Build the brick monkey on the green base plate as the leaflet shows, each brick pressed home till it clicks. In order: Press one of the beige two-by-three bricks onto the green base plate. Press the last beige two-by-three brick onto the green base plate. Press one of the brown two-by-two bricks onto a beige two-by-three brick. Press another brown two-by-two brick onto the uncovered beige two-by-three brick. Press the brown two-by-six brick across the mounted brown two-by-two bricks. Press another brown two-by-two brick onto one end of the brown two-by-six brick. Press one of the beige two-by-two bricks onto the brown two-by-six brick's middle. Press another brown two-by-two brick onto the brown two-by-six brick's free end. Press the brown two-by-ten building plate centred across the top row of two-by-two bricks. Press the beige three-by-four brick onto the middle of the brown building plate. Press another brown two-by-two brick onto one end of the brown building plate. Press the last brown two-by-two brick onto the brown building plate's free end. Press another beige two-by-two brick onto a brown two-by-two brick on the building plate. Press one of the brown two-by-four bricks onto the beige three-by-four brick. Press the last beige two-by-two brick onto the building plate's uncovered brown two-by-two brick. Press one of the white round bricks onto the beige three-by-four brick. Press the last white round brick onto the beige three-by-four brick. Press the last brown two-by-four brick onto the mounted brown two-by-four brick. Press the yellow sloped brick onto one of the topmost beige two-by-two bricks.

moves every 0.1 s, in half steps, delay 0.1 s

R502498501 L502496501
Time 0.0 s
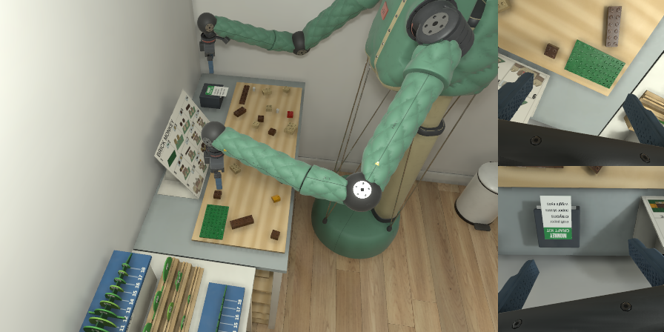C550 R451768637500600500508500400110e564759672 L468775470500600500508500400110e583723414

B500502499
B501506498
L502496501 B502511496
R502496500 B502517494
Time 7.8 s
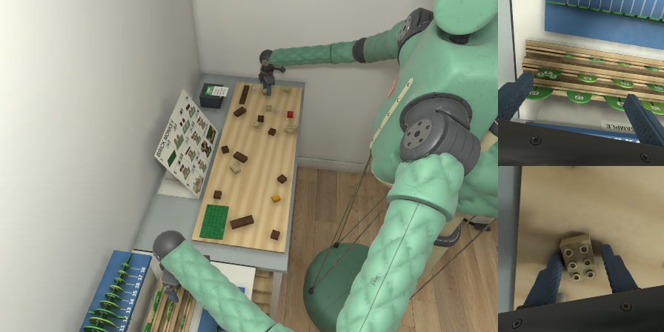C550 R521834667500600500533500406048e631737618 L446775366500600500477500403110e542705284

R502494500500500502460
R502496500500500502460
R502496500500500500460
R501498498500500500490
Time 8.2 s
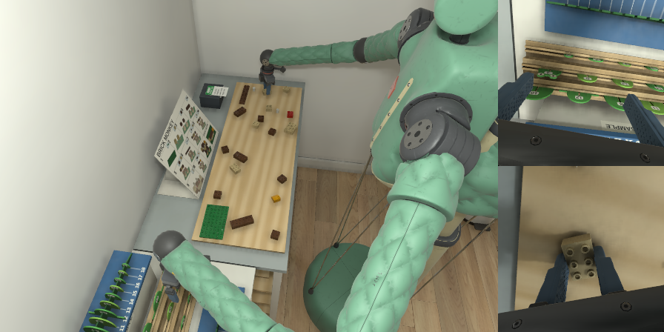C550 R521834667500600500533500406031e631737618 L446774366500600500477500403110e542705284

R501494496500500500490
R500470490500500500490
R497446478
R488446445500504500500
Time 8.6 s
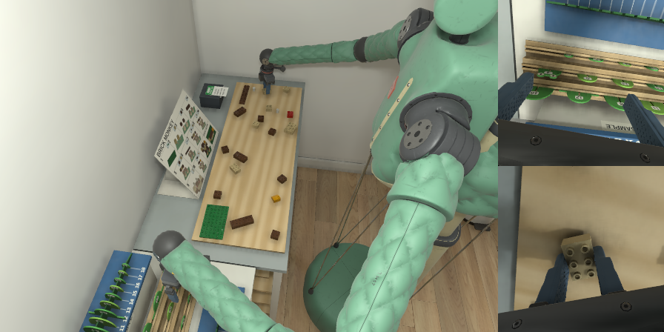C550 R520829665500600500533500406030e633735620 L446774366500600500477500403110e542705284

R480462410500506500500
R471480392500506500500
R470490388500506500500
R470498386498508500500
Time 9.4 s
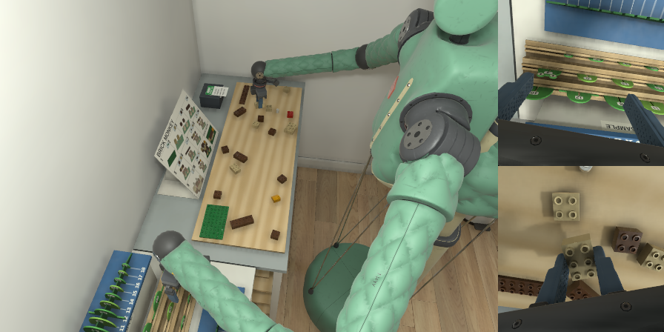C550 R508824621500600500523501403030e633744612 L446775366500600500477500403110e542705284

R470498388498506500500
R470498386500506500500
R470498390500506500500
R470498390500508500500
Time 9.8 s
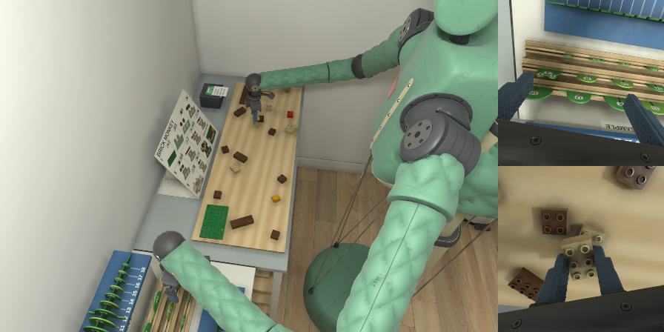C550 R501824598500600500518500402030e627752605 L446775366500600500477500403110e542705284

R470496388500508500500
R472498387500508500500
R472498389498506500500
R470498386498506500500
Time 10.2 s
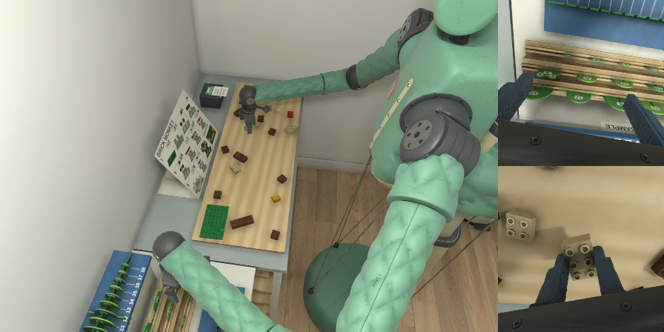C550 R495824574500600500513500401030e620760595 L446775366500600500477500403110e542705284

R471496392500508500500
R470498388500508500500
R470498390500508500500
R470498388498508500500
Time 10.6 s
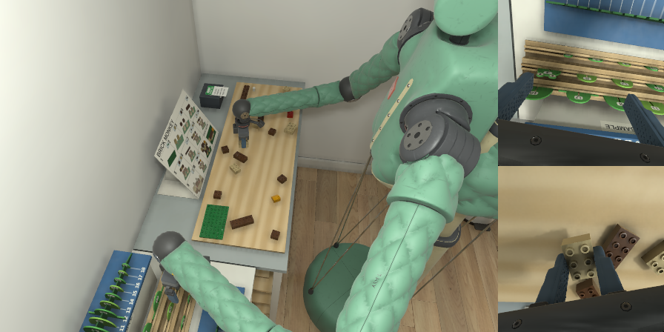C550 R488824551500600500507500400030e610767583 L446775366500600500477500403110e542705284

R472498389498508500500
R473498391500506500500
R470498388500506502500
R470496388500506502500
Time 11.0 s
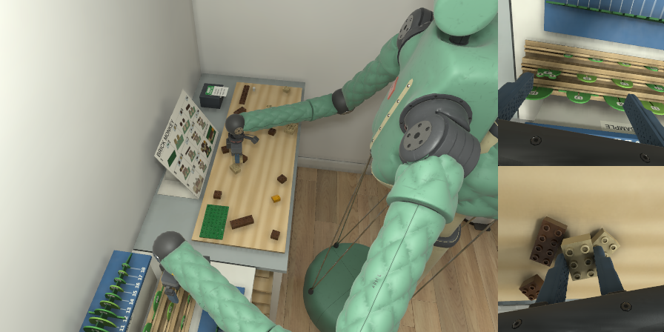C550 R481824527500600500502500400030e601773569 L446775366500600500477500403110e542705284

R470498388500508500500
R471498392500508500500
R471496392498508500500
R472496387498508500500
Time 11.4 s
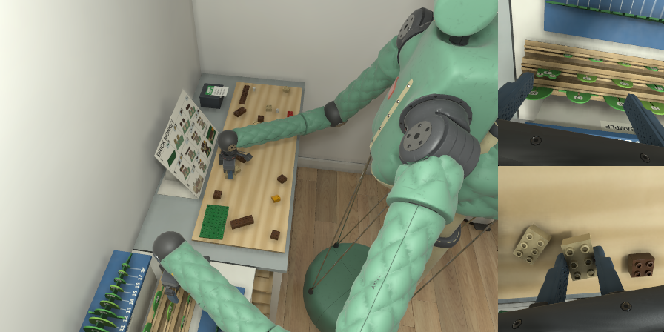C550 R474824504500600500496500400030e591776553 L446775366500600500477500403110e542705285

R472496389500506502500
R472498389500506502500
R470498390500508500500
R471500394498508500500
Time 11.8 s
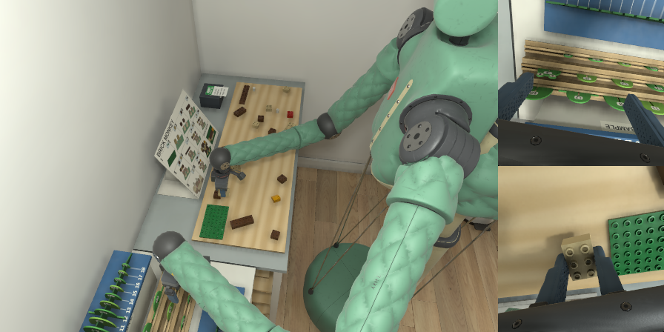C550 R467824480500600500491500400030e582777535 L446775366500600500477500403110e542705285

R475504401500506500500
R482514426500504500500
R489520457500504502500
R498522482
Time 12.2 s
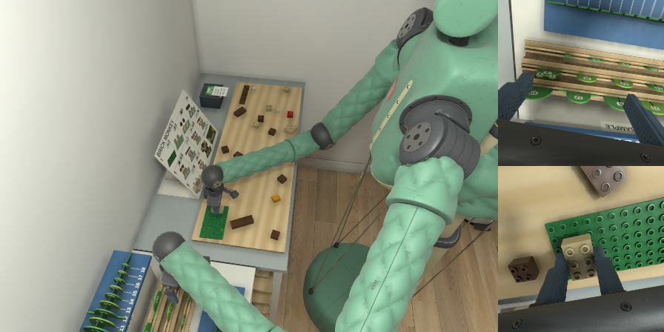C550 R463827464500600501487501401030e576776523 L446775366500600500477500403110e542705285

R501516496
R502508501498500500500
hold
hold
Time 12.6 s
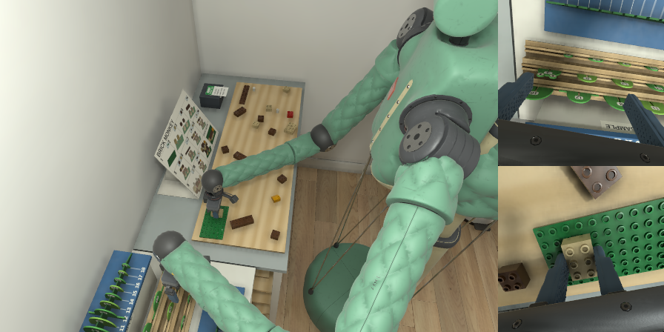C550 R463830464500600500487500401030e576777522 L446775366500600500477500403110e542705285

hold
hold
hold
R503496503
R503496505
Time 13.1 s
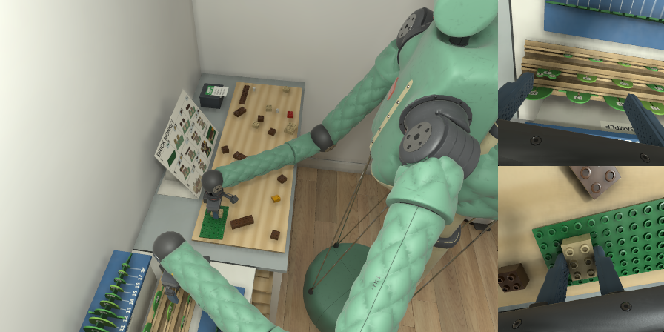C550 R463830463500600500487500401030e576777522 L446775366500600500477500403110e542705285

hold
hold
hold
R502500501
R503504503
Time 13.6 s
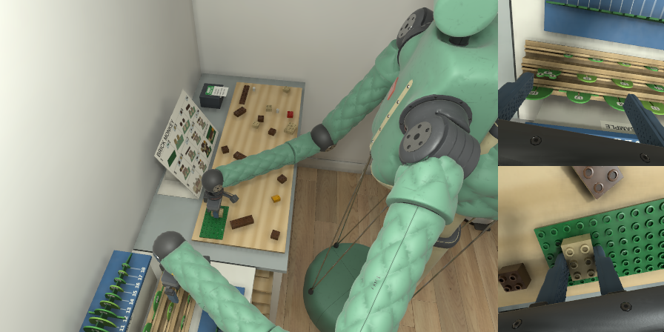C550 R463830464500600500487500401030e576777522 L446775366500600500477500403110e542705285

R503508503
R503508503
R502514501
R502520501
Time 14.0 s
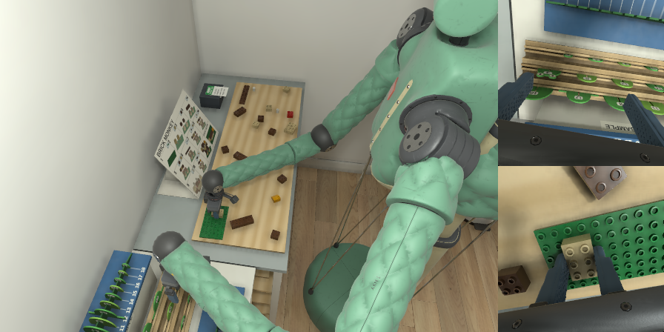C550 R463832464500600500487500401030e576777522 L446775366500600500477500403110e542705285

R502522501 L502498501
hold
hold
hold
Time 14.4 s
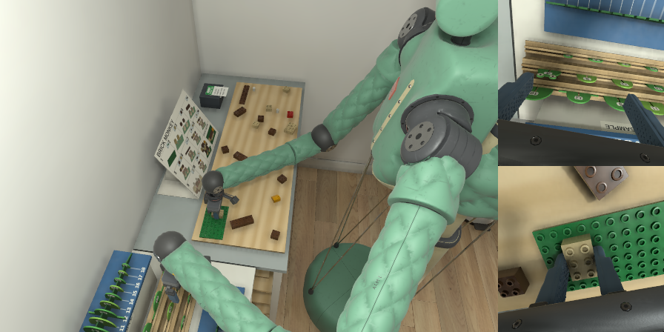C550 R463833464499600500487500401030e576777522 L446775366500600500477500403110e541705285

R502506501
R502498501500500500511
hold
hold
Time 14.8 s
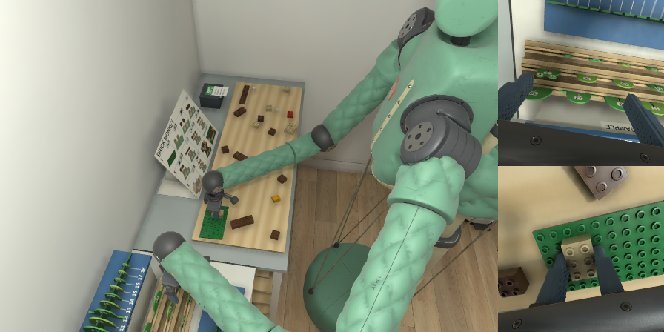C550 R463833464500600500487500401036e576777522 L445775366500600500477500403110e541705285

R504494501
R504488501
R502470501e482492500
R503448505500502500506e481490505
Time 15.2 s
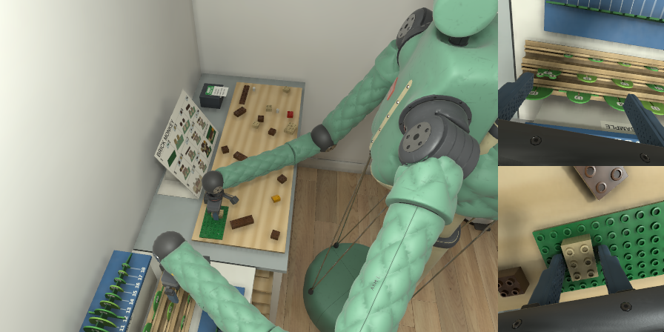C550 R463832464500600500487500401041e576777522 L446775366500600500477500403110e542705284

R505428521500504500500e487492514
R513428542500510500500
R519454569500520500500
R526482586500530500500
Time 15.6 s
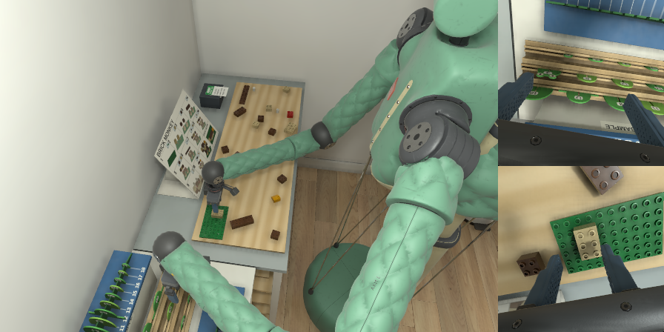C550 R464818470499600500481500402047e579777528 L446775366500600500477500403110e542705285

R528496596500536498500
R528500596500536498500
R526498597500536500500
R527500598500536500500
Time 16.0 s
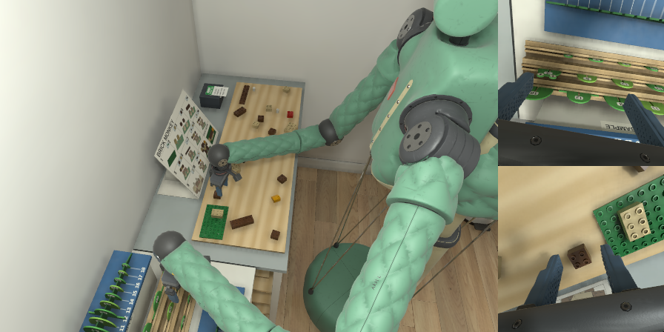C550 R470818489500600500458500409047e589780535 L446775366500600500477500403110e542705285

R526498597500536500500
R526498597502536500500e530504528
R527498598502538500500
R526500597500536500500
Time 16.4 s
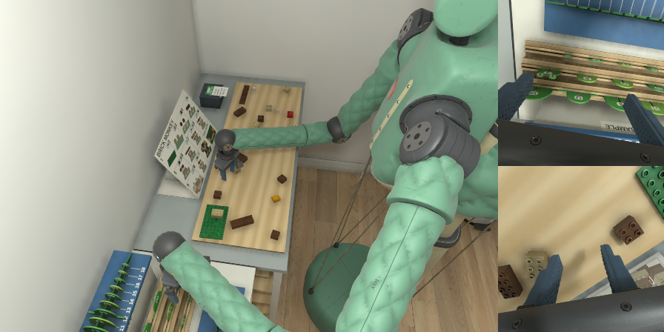C550 R475818509500600500435500424047e598782541 L446775366500600500477500403110e542705285

R525516582500528500500
R521532569500520500500
R513540542
R506540517500504500500
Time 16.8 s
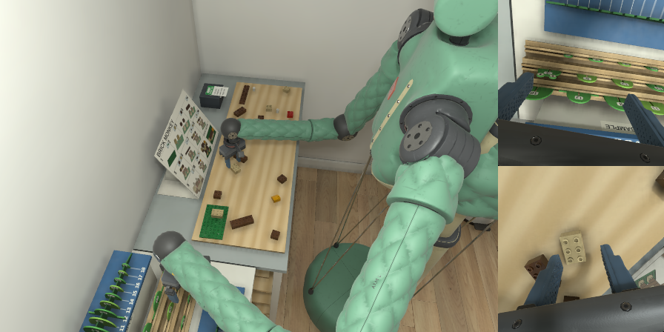C550 R479822526500600500422500437047e604783544 L446775366500600500477500403110e542705284

R502524501
hold
hold
R502498501
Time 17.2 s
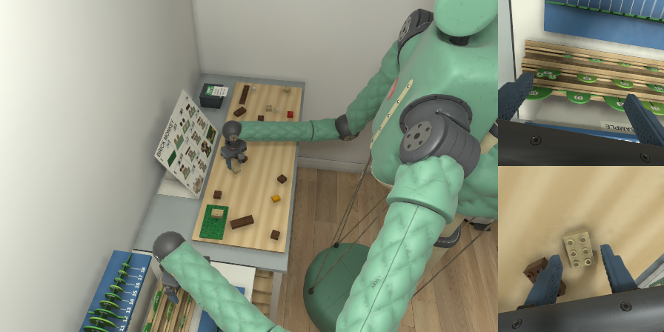C550 R480827526500600500422500438047e605783543 L446775366500600500477500403110e542705285

hold
hold
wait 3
R502514501
R502530501
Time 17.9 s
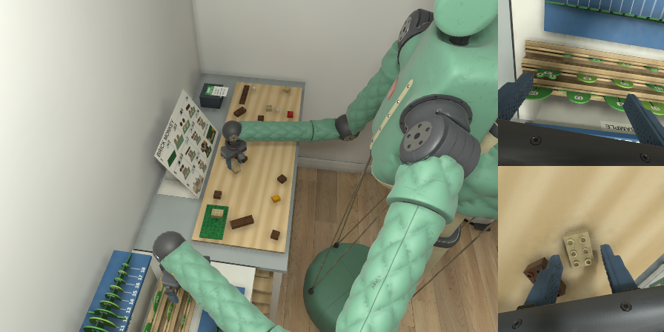C550 R480827527500600500422500438047e605783543 L446775366500600500477500403110e542705285

R503534503500502502500
R503526503
R503516503
hold
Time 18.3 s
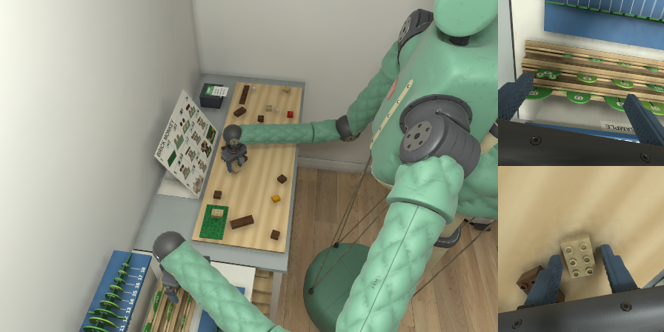C550 R480834527499600500421500438047e606784542 L446775366500600500477500403110e542705285

R502498501500500500500
R502496500500500500460
R502496500500500500460
R502496501500500500460
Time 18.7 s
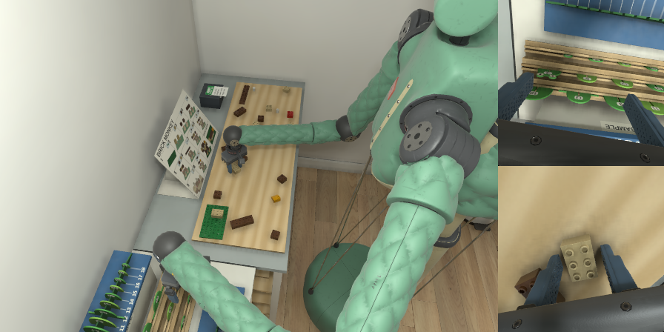C550 R480834527500600500421500438032e606784542 L446775366500600500477500403110e542705285

R502498501500500500490
R502494501500500500490
R501474496500500500490
R499452486500498500500
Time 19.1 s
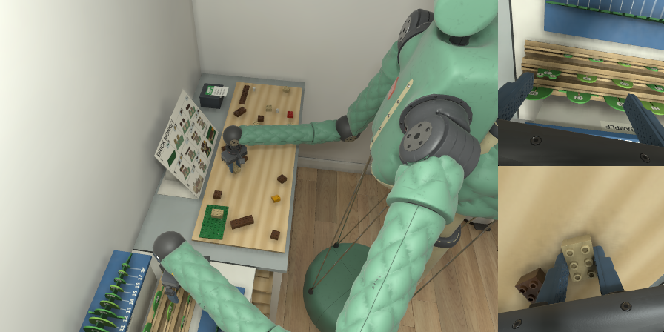C550 R480833526500600500421500438030e606784542 L446775366500600500477500403110e542705285

R491446455500488500500e466494494
R483456424500478500500
R478472404500472500500
R479486398500470500500
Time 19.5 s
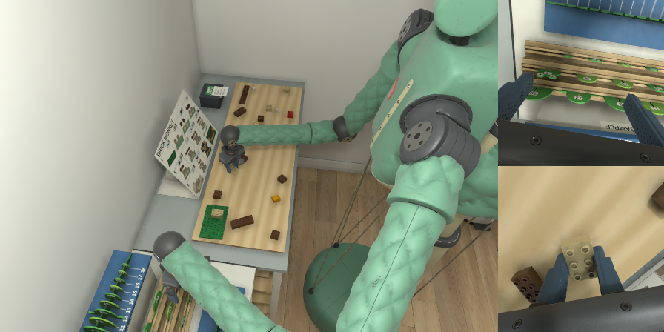C550 R476824513500600500430500429030e600783539 L446775366500600500477500403110e542705285

R478492396500470500500
R478492396498472500500
R477492399498472500500
R479492398498470500500
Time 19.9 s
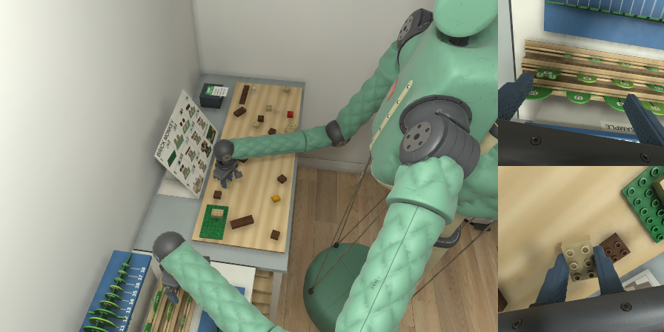C550 R471823491500600500446500416030e591782531 L446775366500600500477500403110e542705285

R478492396500470500500e440482457
R479492398500472500500e440480457
R477492399498472500500
R479492400498472500500
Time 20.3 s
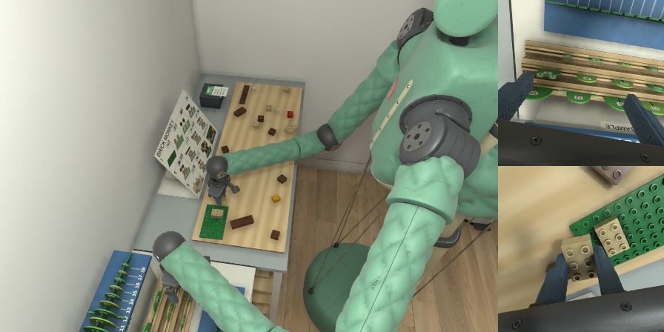C550 R466822469500600500465500406030e581779523 L446775366500600500477500403110e542705285

R478494402500472500500
R482498412500474500500
R485504432498478500500
R494512458498486500500
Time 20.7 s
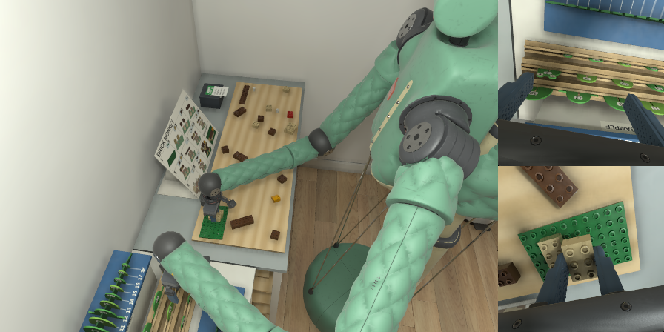C550 R461823451500600500483501401030e572775513 L446775366500600500477500403110e542705285

R497516480
R501514496500498502500
R502506501
hold
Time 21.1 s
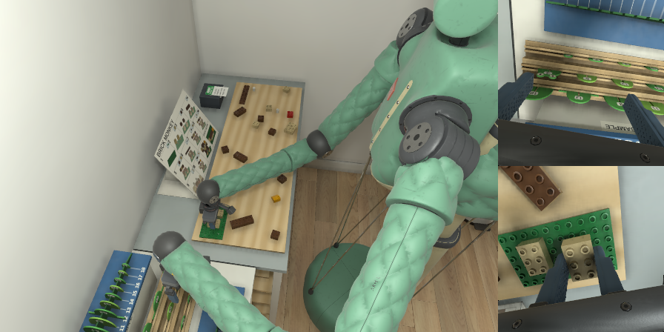C550 R461826448500600500487500401030e571775512 L446775366500600500477500403110e542705285

hold
R502514501
R502528501
R502526501
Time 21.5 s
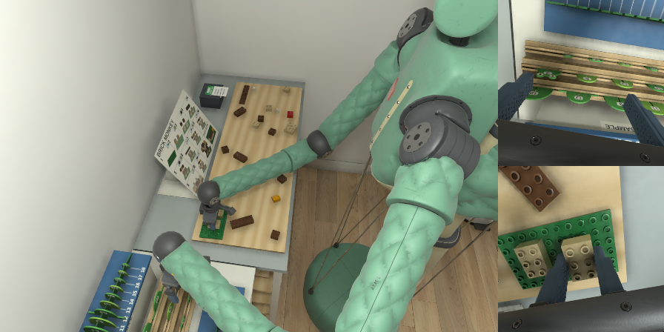C550 R461829448500600501486501401030e571775511 L446775366500600500477500403110e542705285

R502514501
R502508501
R502508501
R502514501
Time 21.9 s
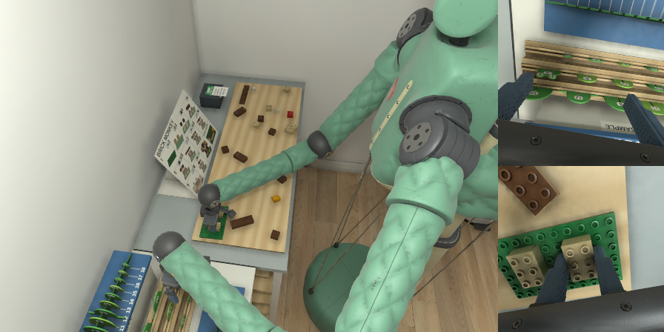C550 R461832448500600500486500401030e572775511 L446775366500600500477500403110e542705285

R502522501
R502526501
hold
hold
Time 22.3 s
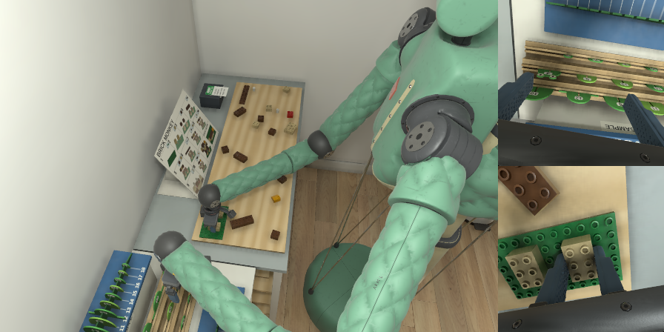C550 R461832448499600500487500401031e571775511 L446775366500600500477500403110e541705285

R502512501
R502504501
R504500501
R507500502
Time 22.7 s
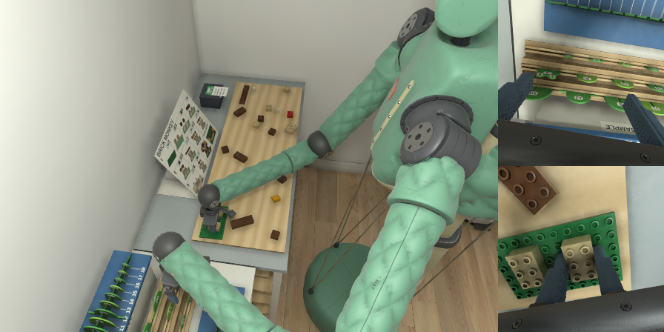C550 R460832448500600501486501401030e571775511 L445775366500600500477500403110e541706285

hold
R507500502
R507510502
R504518501
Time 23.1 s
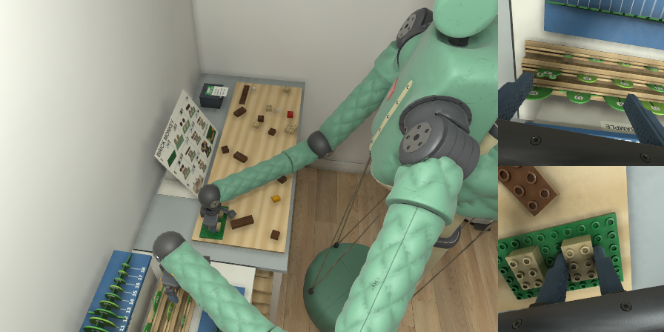C550 R461832448499600500487500401030e572775511 L446775366500600500477500403110e542705285

R504520501
R504518501500500498500
hold
R505516503
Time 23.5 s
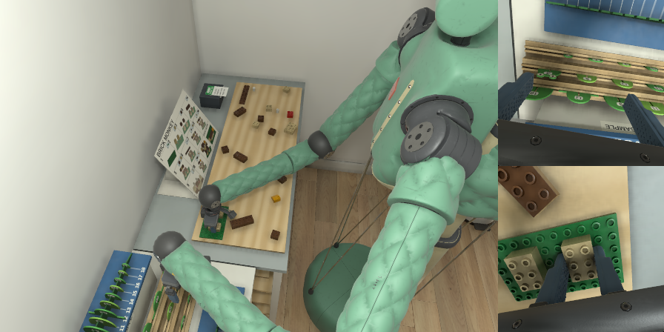C550 R461833448499600500487500401030e572775511 L446775366500600500477500403110e541705285

R505514503
R505508503
R505500503500500498511
R505498503
hold
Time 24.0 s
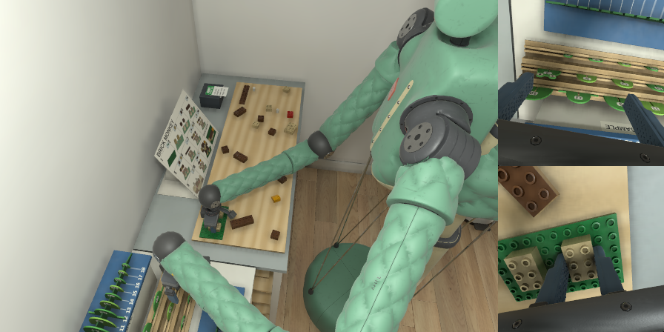C550 R461833448500600500487500401042e572775511 L445775366500600500477500403110e541705285

R504496501
R504492501
R502466501e482490500
R501440506500500500506
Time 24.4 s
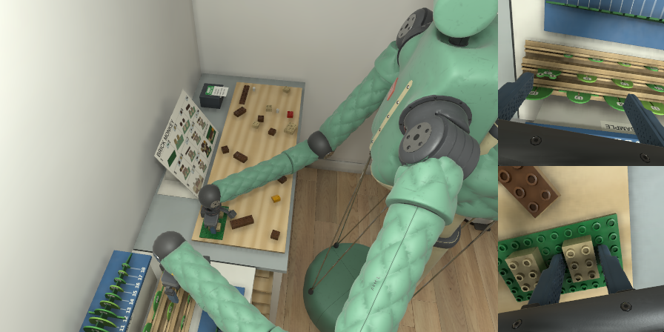C550 R461831448500600500487500401041e572775512 L446775366500600500477500403110e542705285

R501426529
R502430557
R501456588
R500482607500502500500
